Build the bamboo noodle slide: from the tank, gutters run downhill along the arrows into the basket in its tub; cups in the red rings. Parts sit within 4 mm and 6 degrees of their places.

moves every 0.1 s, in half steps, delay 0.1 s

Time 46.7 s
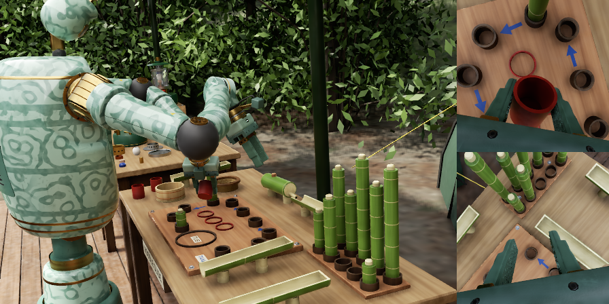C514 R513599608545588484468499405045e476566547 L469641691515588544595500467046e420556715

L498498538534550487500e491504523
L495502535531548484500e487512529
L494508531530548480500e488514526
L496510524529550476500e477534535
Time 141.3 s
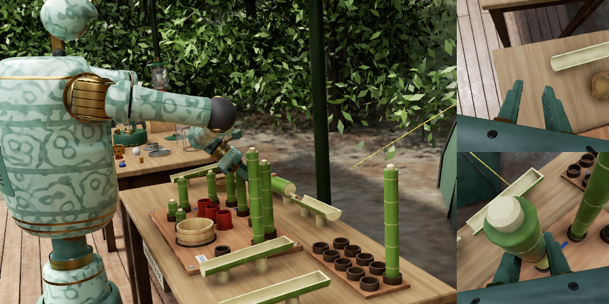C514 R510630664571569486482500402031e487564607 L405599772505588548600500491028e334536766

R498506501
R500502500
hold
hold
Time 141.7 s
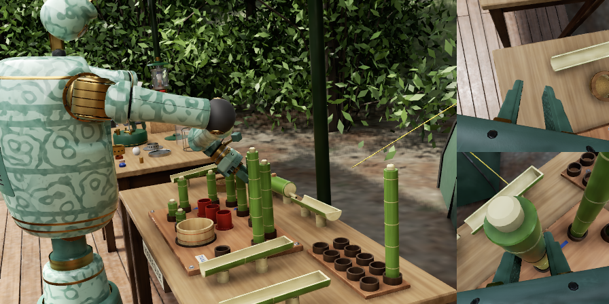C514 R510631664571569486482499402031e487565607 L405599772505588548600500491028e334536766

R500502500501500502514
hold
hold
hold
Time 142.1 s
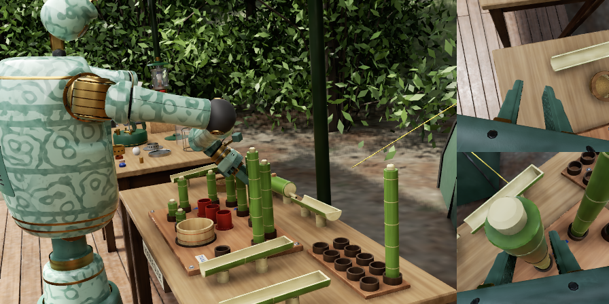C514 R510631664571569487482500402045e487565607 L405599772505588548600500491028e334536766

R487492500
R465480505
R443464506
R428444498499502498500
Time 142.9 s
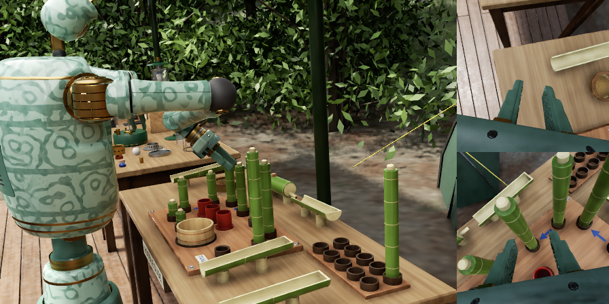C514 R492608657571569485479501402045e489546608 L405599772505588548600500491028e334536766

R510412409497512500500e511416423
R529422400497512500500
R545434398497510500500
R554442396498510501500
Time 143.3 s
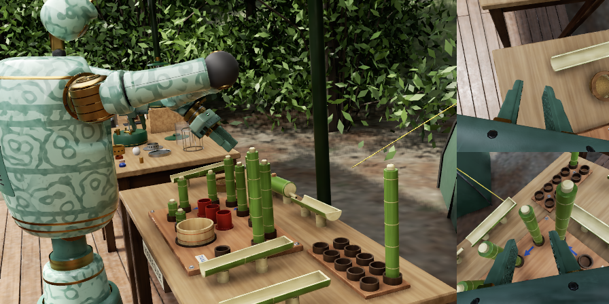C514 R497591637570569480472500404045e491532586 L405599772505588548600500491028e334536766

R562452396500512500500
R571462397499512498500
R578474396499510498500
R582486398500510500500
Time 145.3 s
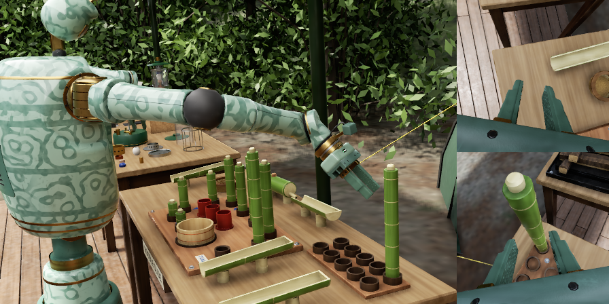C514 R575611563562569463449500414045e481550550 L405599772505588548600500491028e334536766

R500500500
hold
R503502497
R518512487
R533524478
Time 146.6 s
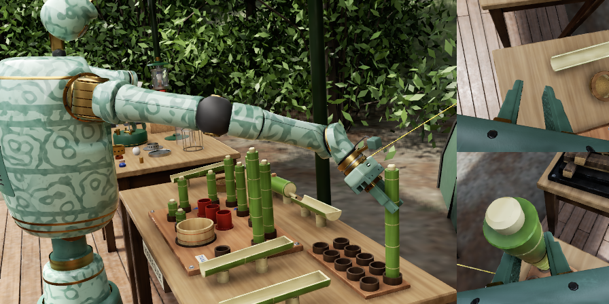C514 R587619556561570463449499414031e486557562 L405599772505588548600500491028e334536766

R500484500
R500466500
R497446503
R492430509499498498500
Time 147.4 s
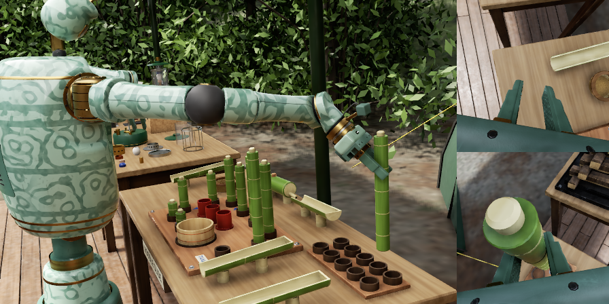C514 R580596565566569470460499409031e481547548 L405599772505588548600500491028e334536766

R432458587500472500500e476482462
R429472596501470502500e480488473 Le505492496
R427484597501470502500e489492483
R427490600501470502500 L500498500500500500500
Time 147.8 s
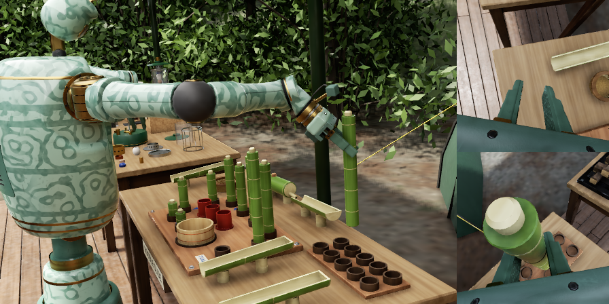C514 R565589585571569485480500402031e476544542 L405599772505588548600499491028e335535766

R427494597500472500500
R429494593500474500500 L500498500
R436498579501478502500
R444500564501482502500
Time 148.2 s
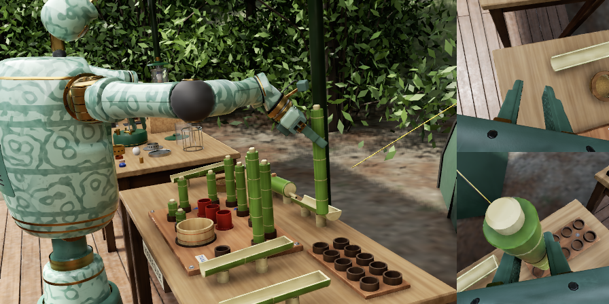C514 R550588604572569499499500400031e476544542 L405599772505588548600500491028e335536766

R454500548
R467500532500496500500
R483500517
hold
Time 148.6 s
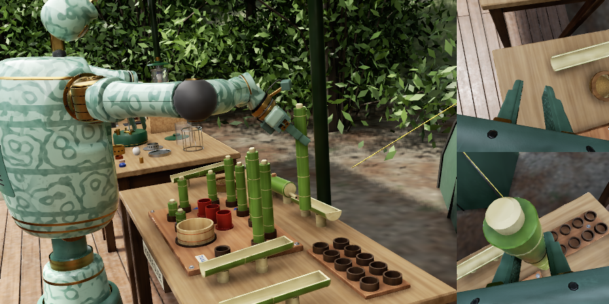C514 R543588612572569503504500400031e478544543 L405599772505588548600500491028e335536766

R498500501
hold
B500500499
B499501492
B497504479
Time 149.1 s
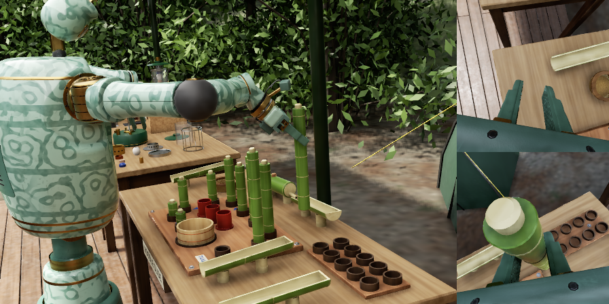C514 R543588612572569502503500400031e477544543 L406599772505588548600500490028e336536767

B495507464
B493510451
B492511441
B491513432
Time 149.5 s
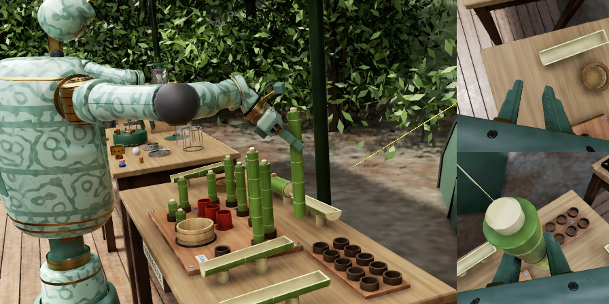C514 R535588593572569494491500400031e459544530 L419599768510588547598500479028e350536772

B491513429
B491514429
B491513431
B492512437
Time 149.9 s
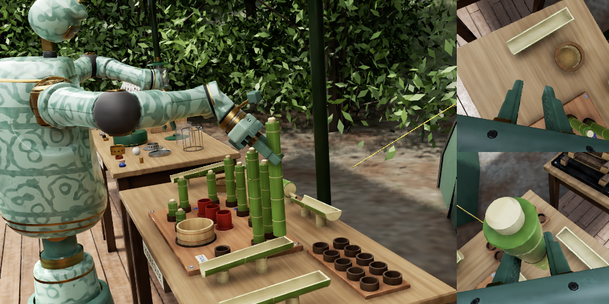C514 R514588557568569477468500405031e429544517 L443599756521588543590500456028e374536776

B493510448
B494508459
R500498500 B496505474
B499502488
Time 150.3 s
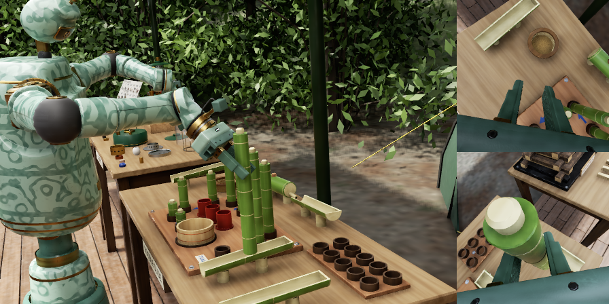C514 R499588541565569468456500410031e409544512 L454599747526588540583500445028e389536775

hold
hold
hold
hold
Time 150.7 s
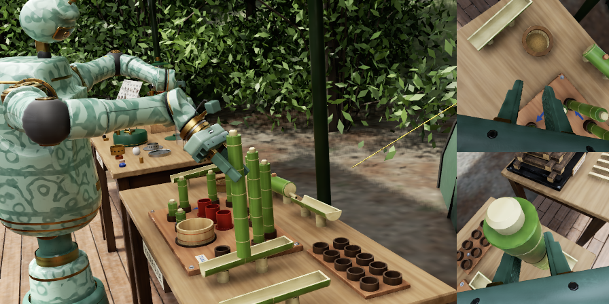C514 R499588540565569468456500410031e409544511 L455599747527588540583500444028e390536775

hold
hold
R495500522
R490500547
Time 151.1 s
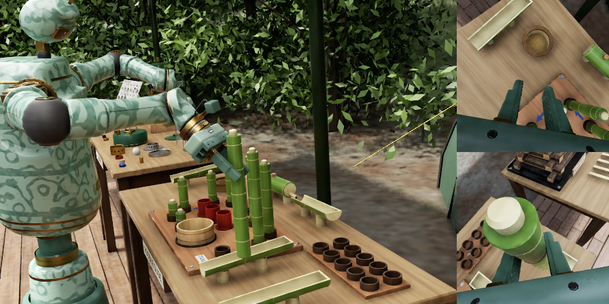C514 R499588542565569468456500410031e410544512 L454599747527588540583500444028e389536775

R485500572
R480502592
R477500607
R475496614
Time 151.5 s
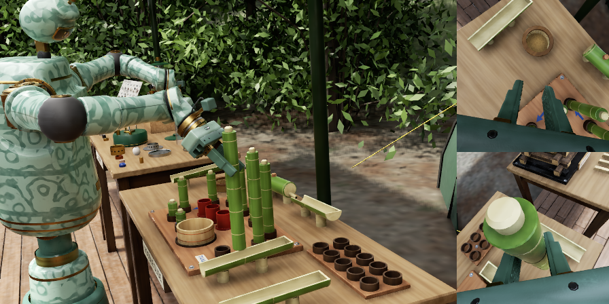C514 R495589558565569468456500410031e421544519 L454599747527588540583500444028e389536775

R475494617e576480567
R473498618
R473506618
R475516614501498502500
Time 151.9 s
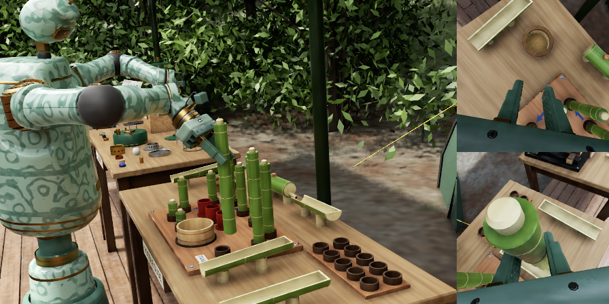C514 R489589587565569468456500410031e437540536 L454599747527588540583500444028e390536775

R479534606
R481550596
R486562574
R490564550
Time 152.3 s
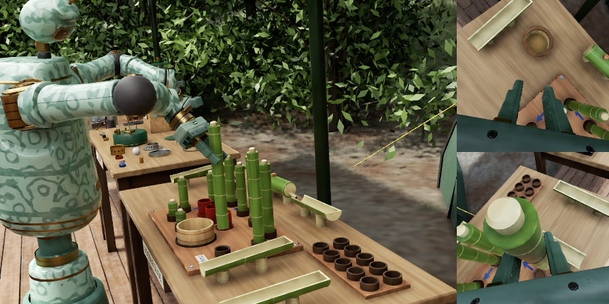C514 R486599608565569468456500410031e448542556 L454599747527588540583500444028e390536775

R495554525
R496542508
R497522503
R498506501
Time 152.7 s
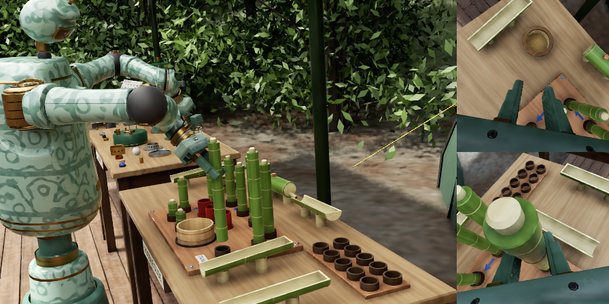C514 R485608611565569469456500410031e449548560 L454599747527588540583500444028e389536775

hold
hold
R497508497498500501500
R496518493
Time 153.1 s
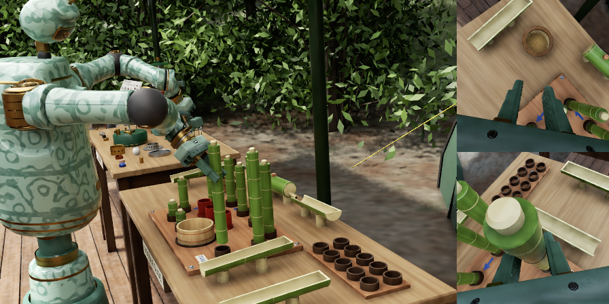C514 R485610611565569468457499410031e449549560 L454599747527588540583500444028e389536775

R496524495
R499526498
R500524500
R497522500
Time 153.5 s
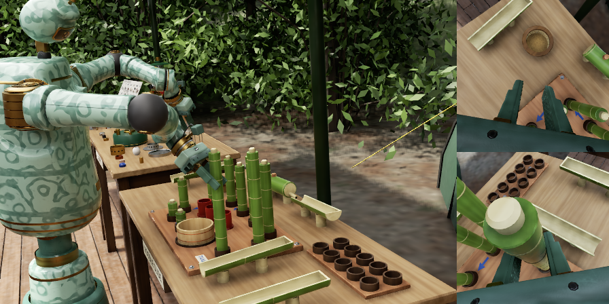C514 R485615610564569468456499410031e449553560 L454599747527588540583500444028e389536775

R498516501
R500512500
hold
R497502500
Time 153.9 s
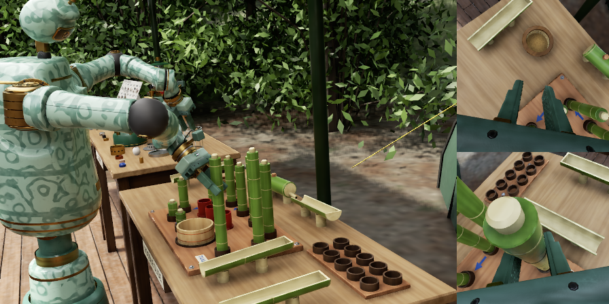C514 R485617611565569468457499410031e449554561 L454599747527588540583500444028e389536775

hold
hold
R499502498500500500514
hold
hold
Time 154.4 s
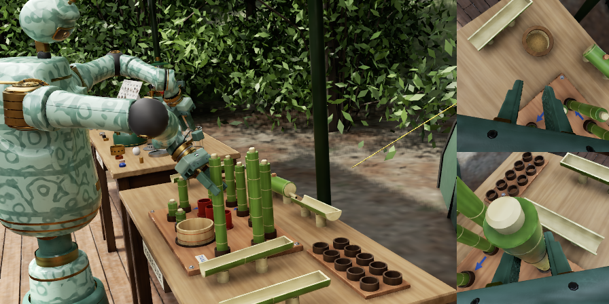C514 R485618611565569468457499410045e449555561 L454599747527588540583500444028e389536775

hold
R487492506 L501508507500500500514
R466480515 L507526520500498500500
R440468524503506503500 L515548537498492501500
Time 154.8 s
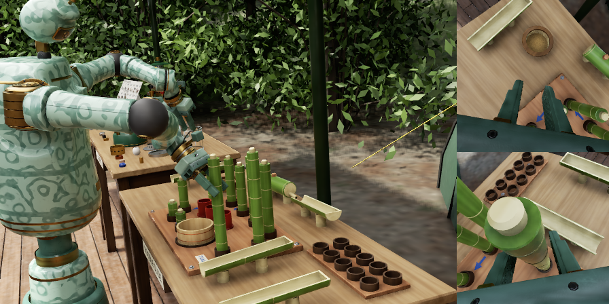C514 R483617611565569468457499410045e449553562 L455600748527588540583500444042e389537776

R415460526505516509500 L520566549497486503500
R401462509507530515500 L525576558494480502500
R397470476512546521500 L527586564494476502500
R410478442519556526500 L528590565494474502500
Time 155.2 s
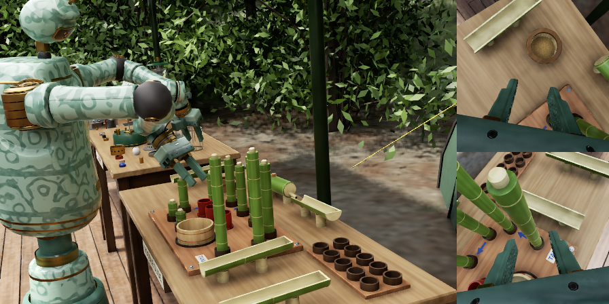C514 R464609614554575463443500418045e451540569 L460616759520590540589500455042e393542775

R436482413523560525500 L530590564493474501500e540524482
R464484397526560522500 L528586562493474501500
R484486393527558519500 L526580559494476499500
R500486396528558515500e420512356 L520572549494482499500
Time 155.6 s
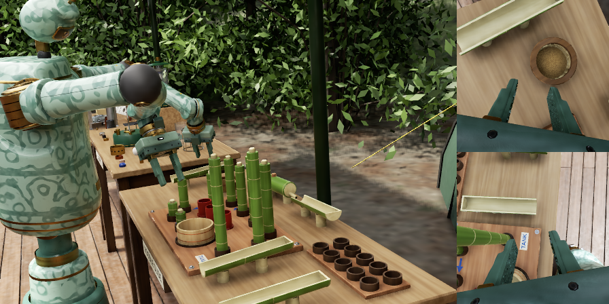C514 R453605596523589461414500449045e442535545 L466635773510592538596501473042e402548770

R511484397531560513500e406524368 L512560537497488500500
R522486401532558507500e402522392 L505536519
R533488408531556503500 L502514506
R542488413531554500500
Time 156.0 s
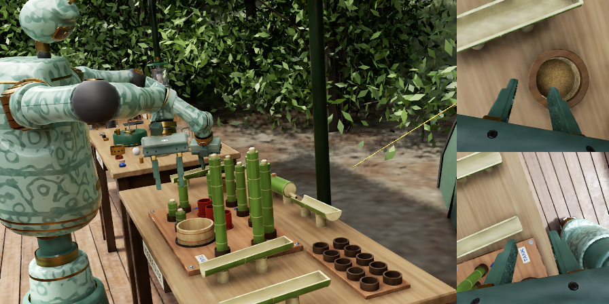C514 R456602574502598479400500491045e422540520 L468646780507593537598501481042e406553767

R553490417530554499500
R552490428523542496500
R544492440512524495500
R528494461505510496500
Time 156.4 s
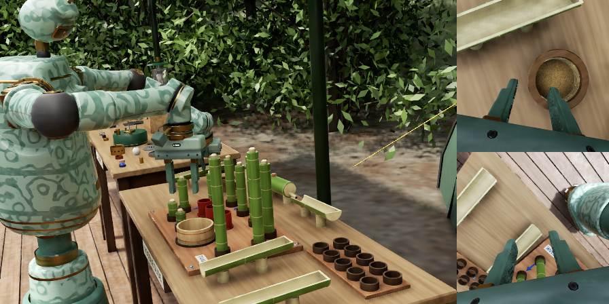C514 R467600557499600499403499526045e411542512 L468646780507593537598500481042e406553767

R512498483
hold
hold
hold
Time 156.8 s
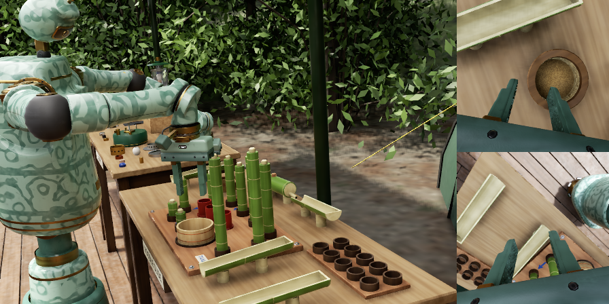C514 R469600553500600500404500528045e410542512 L468646780507593537598500481042e406553767

R498498501
hold
R500498503
hold
hold
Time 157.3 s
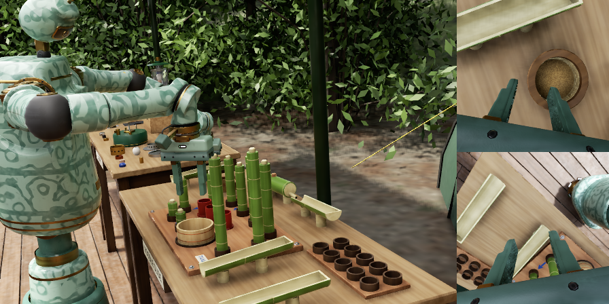C514 R469600554500600500404500528045e410542512 L468646780507593537598500481042e406553767

hold
L499518508
L500540516
R498500501 L501552520
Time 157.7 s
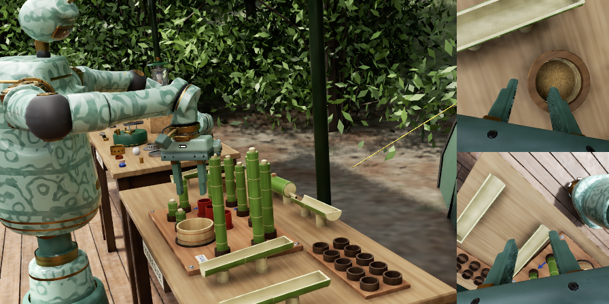C514 R469600554500600500404500528045e410542512 L468651781507593537598500481042e407556766

L502554522
L503550519
L501542517
L502530512
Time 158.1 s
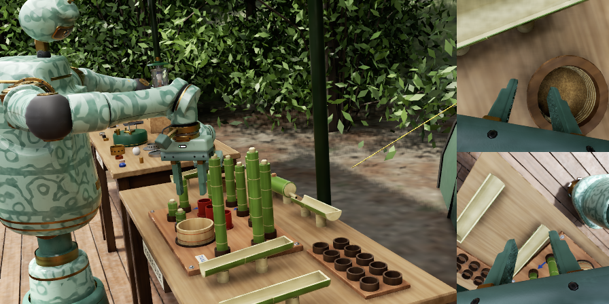C514 R469600554500600500404500528045e410542512 L469663786507593537598500481042e410564762

L502522509499500498460
L499510506500500500460
L498502501500500500470
hold
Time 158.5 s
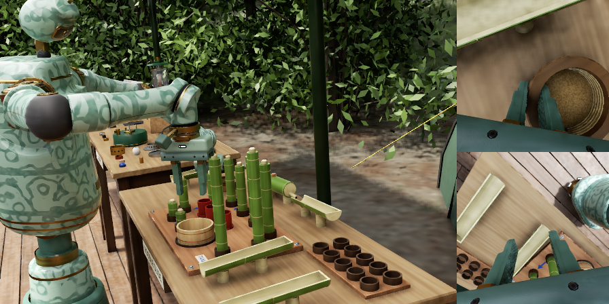C514 R469600554500600500404500528045e410542512 L469665787507593536598500481015e411566761

L500498500
L500484500
L499464498
L497440497
L494424489e479446531
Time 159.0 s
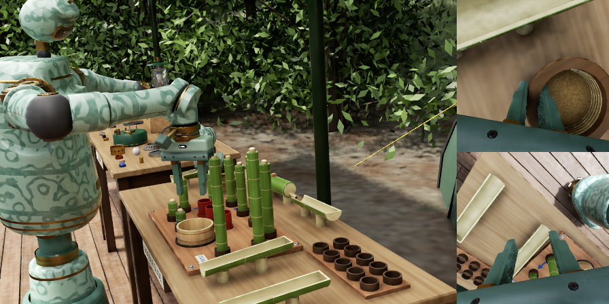C514 R469600554500600500404500528045e410542512 L469660787507593537598500481015e408561764

L485412473
L476406452500498500500
L466410434
L458416418
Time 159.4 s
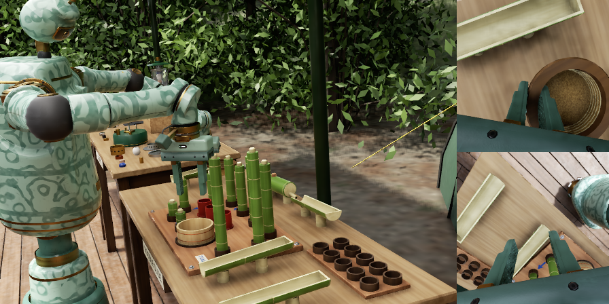C514 R469600554500600500404500528045e410542512 L466640779508593537598499481015e400549771

L458428405498500501500
L461438394
L468450389500500500500e516472492
L474458381e537472479
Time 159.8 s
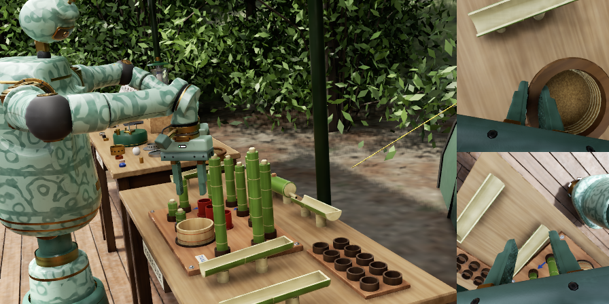C514 R469600554500600500404500528045e410542512 L457625758508593537598499481015e397543773

L480466379e552472472
Re500500500 L483472376497500500500e566472458
L486478374
L489480374
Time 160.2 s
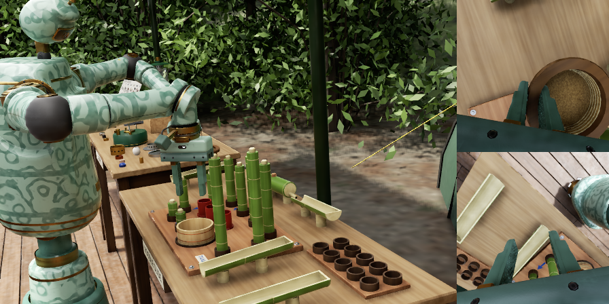C514 R469600554500600500404500528045e410542512 L453618732510593537598497481015e411536764

L490486373
L494488370499498498500
L492494371
L492500371
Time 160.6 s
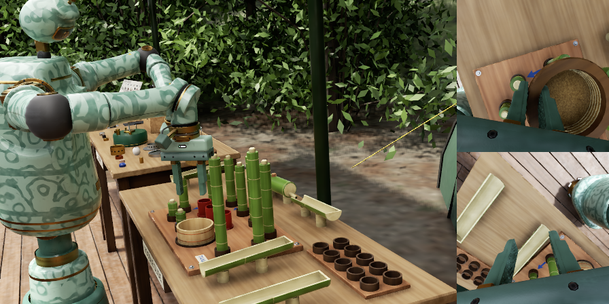C514 R469600554500600500404500528045e410542512 L451615705510592537598497482015e429532744

L491508370
L490516373499502498500
L491530377
L491544383
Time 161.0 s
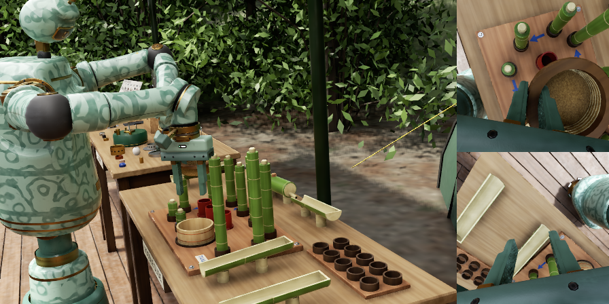C514 R469600554500600500404500528045e410542512 L450618677510592537598497481015e440533717

L490560391496500498500
L491572401
L493574425499500498500
L495572450499500498500
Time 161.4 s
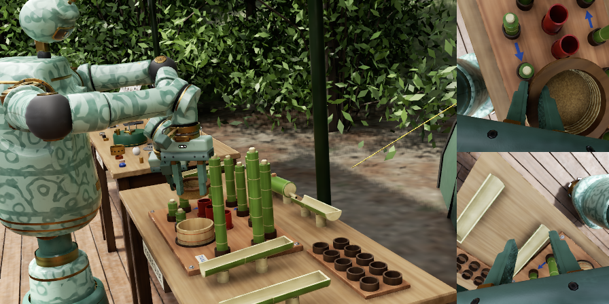C514 R469600554500600500404500528045e410542512 L448633654510592537598496481015e442545696

L498562473
L500548487
L499526496
hold
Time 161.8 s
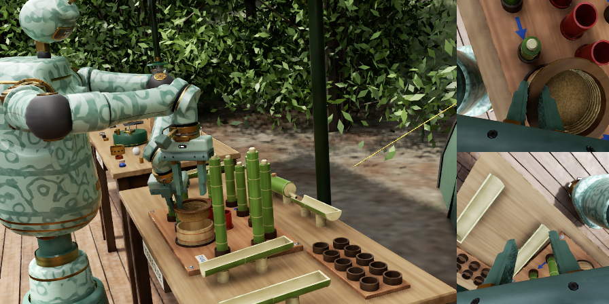C514 R469600554500600500404500528045e410542512 L447643649511593536598496481015e441554691

hold
hold
hold
L500512500496500495500
L500526500492500494500
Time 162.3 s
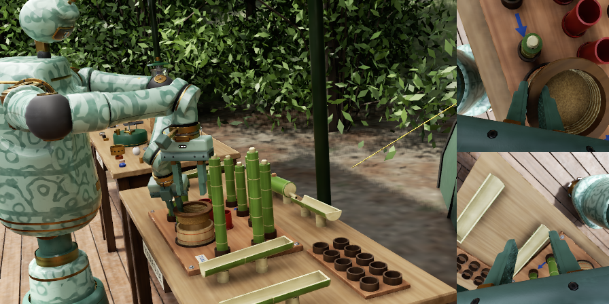C514 R469600554500600500404500528045e410542512 L448644649511593536598495481015e441555692

L500534500
L500534500
L499532498
L500526500
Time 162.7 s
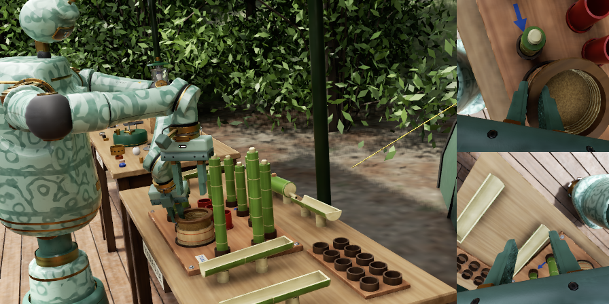C514 R469600554500600500404500528045e410542512 L448652649513593533598492482015e440560692

L498522501
L498516501
hold
L498506501
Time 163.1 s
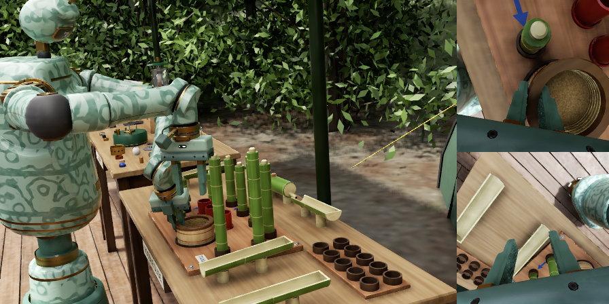C514 R469600554500600500404500528045e410542512 L448655649514594533598492482015e439563692

hold
hold
L498506501500500500517
hold
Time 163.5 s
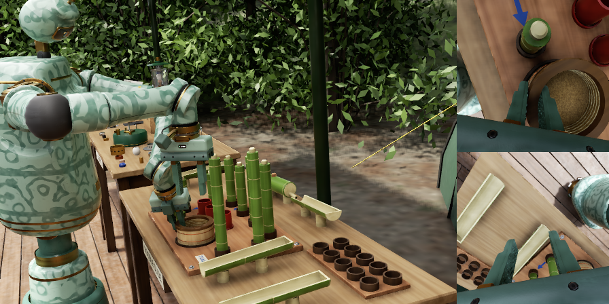C514 R469600554500600500404500528045e410542512 L448655649514594532598492482018e439563692

hold
hold
R497498497500500500537 L499494498
R489498478 L498474491
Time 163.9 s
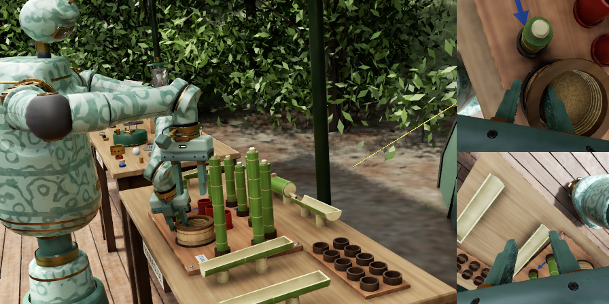C514 R469600554500600500404500528045e410542512 L448656650514594532598492482032e439563692

R479500455 L497450484
R474500446 L493424485500492500500
R475500448 L493404495498480501500
R486498470 L497402528494464502500
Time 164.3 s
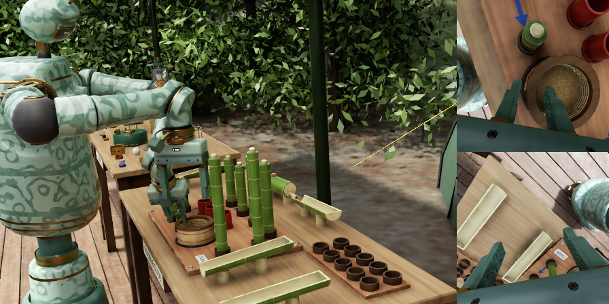C514 R465600544500600500404500528082e402543508 L447643647513594533599492486032e441552692

R495498491 L501404561490448503500
L502416584487440503500
L504428596487438500500
L503434601489438499500
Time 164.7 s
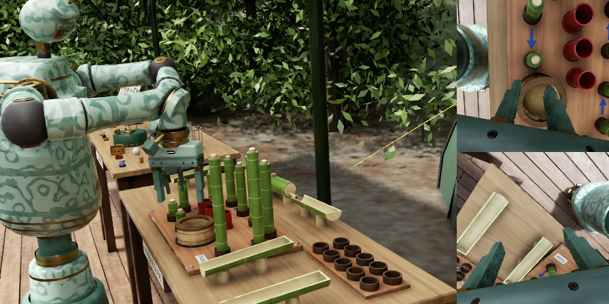C514 R464600542500600500404500528082e401543508 L447624660500596527597493524032e441535713

L504440606489436499500e461454626
L507446609489436499500e450464627
L507448611489438496500
L505452613491438495500
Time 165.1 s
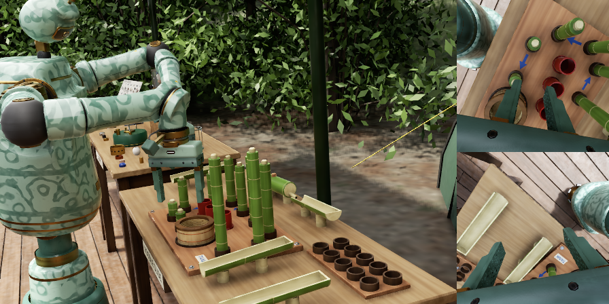C514 R464600542500600500404500528082e400543508 L449611683492598516576496565032e430526740

L505456613492438494500
L507460614492438494500
L508466619494436492500
L505476618495438491500
